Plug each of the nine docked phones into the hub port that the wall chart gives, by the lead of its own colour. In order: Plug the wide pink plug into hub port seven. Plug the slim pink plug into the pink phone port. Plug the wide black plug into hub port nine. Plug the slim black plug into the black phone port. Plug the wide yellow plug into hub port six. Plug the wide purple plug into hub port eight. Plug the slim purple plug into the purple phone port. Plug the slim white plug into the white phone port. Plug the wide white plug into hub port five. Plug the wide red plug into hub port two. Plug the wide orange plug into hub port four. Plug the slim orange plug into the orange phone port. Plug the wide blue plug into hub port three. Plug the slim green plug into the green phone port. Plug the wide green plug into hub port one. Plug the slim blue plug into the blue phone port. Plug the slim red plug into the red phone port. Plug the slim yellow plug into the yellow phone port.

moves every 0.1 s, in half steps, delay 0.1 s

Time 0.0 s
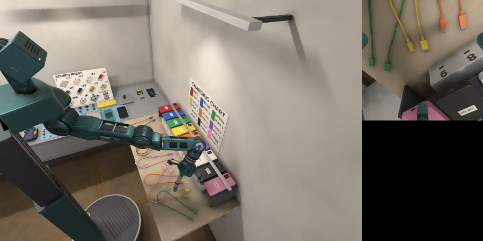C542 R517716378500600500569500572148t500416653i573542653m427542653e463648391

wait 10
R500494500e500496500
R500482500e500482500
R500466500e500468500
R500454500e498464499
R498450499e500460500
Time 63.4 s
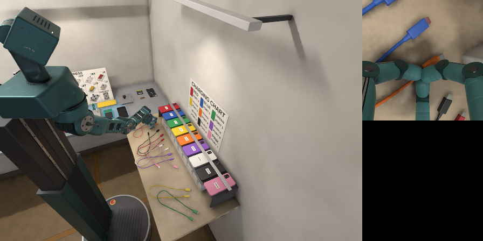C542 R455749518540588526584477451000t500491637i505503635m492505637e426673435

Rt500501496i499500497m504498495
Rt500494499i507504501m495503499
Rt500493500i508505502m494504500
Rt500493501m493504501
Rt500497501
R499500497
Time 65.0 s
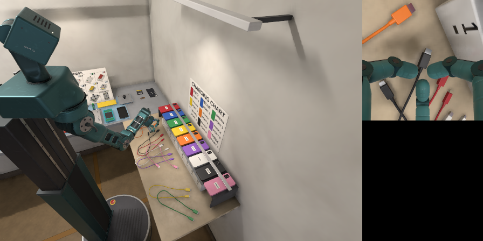C542 R461740498543588522577477440015t500484636i513508636m486508637e423688415

R543502401497518501500
R543500401500520500500
R542498403500520500500
R542498403498518499500
R543500401498518499500
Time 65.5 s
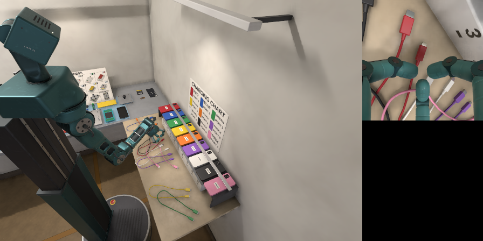C542 R473739472545588514566478428015t500484636i513508636m486508637e420695398

R543500401498518499500
R541500402498518499500
R542500405498518499500
R544500404497520501500
R544498404499520502500
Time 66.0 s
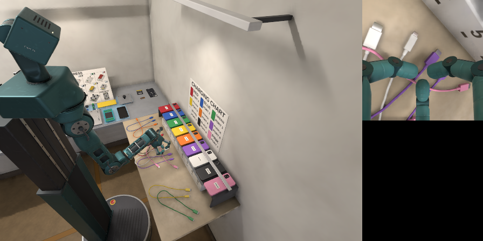C542 R484739445546588506554478418015t500484636i513508636m486508637e416697386

R543498405500518500500
R544500404498518499500
R544500404498518499500
R542500403498518499500
R542498403498518499500
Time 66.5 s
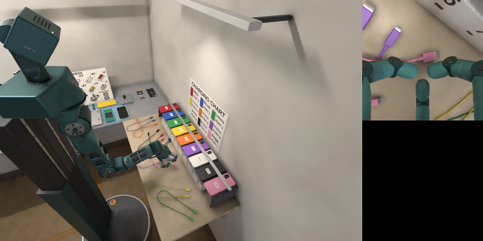C542 R495739418546589499539479410015t500484636i513508636m486508637e415697382

R544498404497518501500
R546500404497520501500
R543500405499520502500
R543498405500518500500
R544498404498518499500
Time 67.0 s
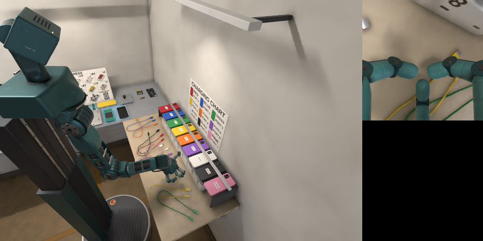C542 R507739391544589491523479405015t500484636i513508636m486508637e421697379

R542498403497518501500
R542498403497518501500
R543500405500518500500
R539506415500516500500
R533512427498514499500
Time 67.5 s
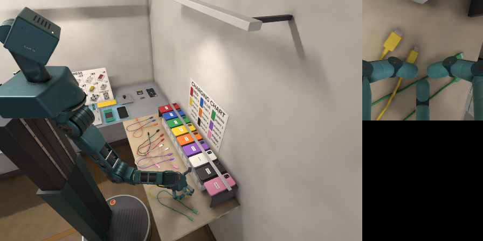C542 R518739365542589484508479403015t500484636i513508636m486508637e432694372

R524514447498512499500
R516510465
R507506485500504500500
R502502496
hold
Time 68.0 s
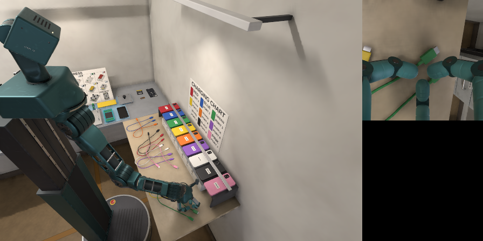C542 R524742352540589480499478402015t500484636i513508636m486508637e438691367

hold
R495496511498494499500
R489492524500486500500
R483492543500478500500
R480490559500472500500
